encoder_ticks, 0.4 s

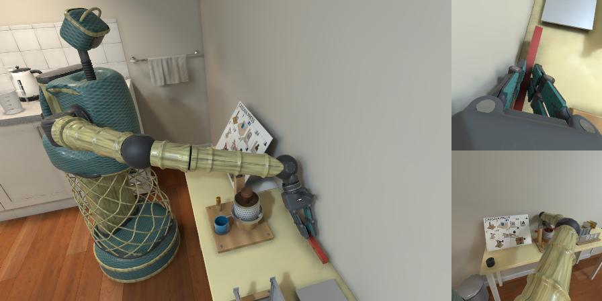R joints 98 10 63 48 79 65 96, 1110 -121 52, 49 -30 -82, -73 -66 -19, 15. Torso joints 539. Camera 1162 -769 767, -41 74 -53, 89 45 -4
3161,2165,2764,2597,2943,2784,3144,15,539

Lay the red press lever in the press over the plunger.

3230,2222,2790,2685,2968,2786,3038,0,539
